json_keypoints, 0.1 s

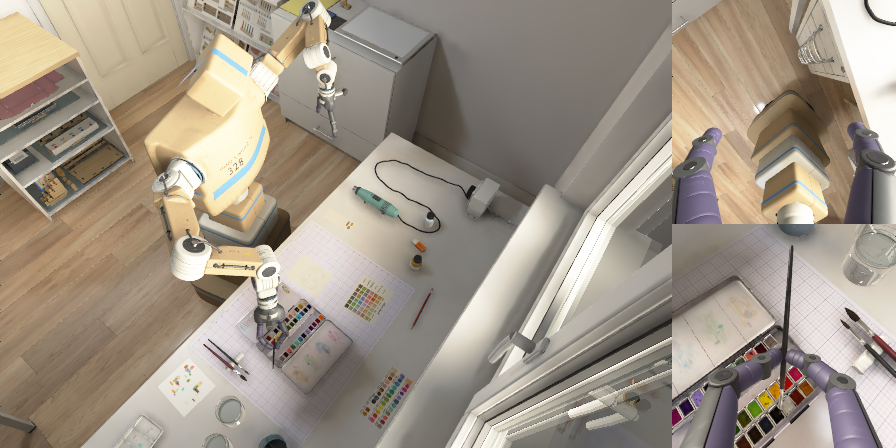R 462 -511 66, 30 -50 -81, -86 -51 -1, 2, tips 0 -9 146, 0 9 146. L 264 344 176, 0 0 -100, 77 -64 0, 126, tips 0 75 146, 0 -74 147. Base. Camera 775 -842 1406, -19 51 -84, 92 39 2
{"right": {"points": [425.3, -451.8, 163.8, 471.0, -505.8, 66.3, 452.3, -516.9, 66.1], "thumb": [0.0, -9.4, 146.1], "index": [0.0, 8.9, 146.1]}, "left": {"points": [264.0, 344.5, 295.8, 319.9, 297.3, 175.9, 208.1, 391.3, 175.7], "thumb": [0.0, 74.6, 146.0], "index": [0.0, -74.1, 146.5]}, "base": [0.0, 0.0, 0.000]}

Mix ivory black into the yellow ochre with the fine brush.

{"right": {"points": [425.3, -448.9, 171.3, 470.3, -503.4, 73.8, 453.2, -513.6, 73.6], "thumb": [0.0, -3.2, 142.7], "index": [0.0, -1.8, 141.3]}, "left": {"points": [264.1, 344.7, 295.7, 320.0, 297.5, 175.8, 208.1, 391.5, 175.6]}, "base": [0.1, 0.0, 0.000]}
